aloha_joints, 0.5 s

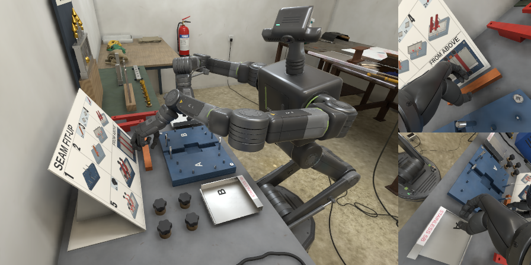R joints 102 55 -76 114 104 -86 -29, 429 -202 866, -1 -32 -95, 2 95 -32, 15, tips 15 32 125, 24 62 126, 6 62 125, -10 40 66, -21 39 60. L joints 109 7 -99 79 54 -71 80, 647 -52 842, 14 0 -99, -99 3 -14, 34, tips 15 -22 124, 24 -71 125, 6 -71 125, -10 -40 66, -21 -39 60. Torso joints 150. Base. Camera 677 658 1353, -28 -79 -55, -95 32 2
[1.907, 0.128, -1.720, 1.382, 0.936, -1.242, 1.390, 0.36, 0.015, -0.022, 0.124, 0.024, -0.071, 0.125, 0.006, -0.071, 0.125, -0.010, -0.040, 0.066, -0.021, -0.039, 0.060, 1.783, 0.964, -1.332, 1.995, 1.819, -1.509, -0.498, 0.15, 0.015, 0.032, 0.125, 0.024, 0.062, 0.126, 0.006, 0.062, 0.125, -0.010, 0.040, 0.066, -0.021, 0.039, 0.060, 0.150, 0.000, 0.000, 0.000]

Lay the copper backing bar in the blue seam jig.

[1.908, 0.128, -1.720, 1.382, 0.936, -1.243, 1.389, 0.36, 0.015, -0.022, 0.124, 0.024, -0.070, 0.125, 0.006, -0.071, 0.125, -0.010, -0.040, 0.066, -0.021, -0.039, 0.060, 1.766, 0.962, -1.340, 1.996, 1.801, -1.499, -0.507, 0.15, 0.015, 0.032, 0.124, 0.024, 0.061, 0.125, 0.006, 0.061, 0.125, -0.010, 0.040, 0.066, -0.021, 0.039, 0.060, 0.150, 0.000, 0.000, 0.000]
